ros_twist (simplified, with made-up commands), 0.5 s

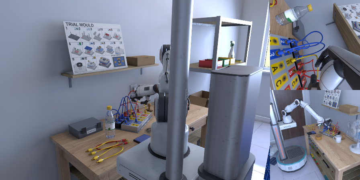R 655 -479 153, 60 -22 -77, 63 72 29, 16, tips 24 40 155, 24 94 157, 9 61 105, -14 57 94, -30 56 84. Base. Camera -335 634 641, 66 -71 -25, -74 -68 0

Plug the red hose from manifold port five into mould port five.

twist: {linear: {x: 0.007, y: 0.000, z: -0.080}, angular: {x: 0.10, y: 0.16, z: -0.27}}
gripper: {position: 0.016}
thumb: {thumb_x: 0.000, thumb_y: 0.000, thumb_z: 0.000}
index: {index_x: 0.000, index_y: 0.000, index_z: 0.000}
middle: {middle_x: 0.000, middle_y: 0.000, middle_z: 0.000}
ring: {ring_x: 0.000, ring_y: 0.000, ring_z: 0.000}
little: {little_x: 0.000, little_y: 0.000, little_z: 0.000}
cmd_vel: {linear: {x: 0.000, y: 0.000}, angular: {z: 0.000}}
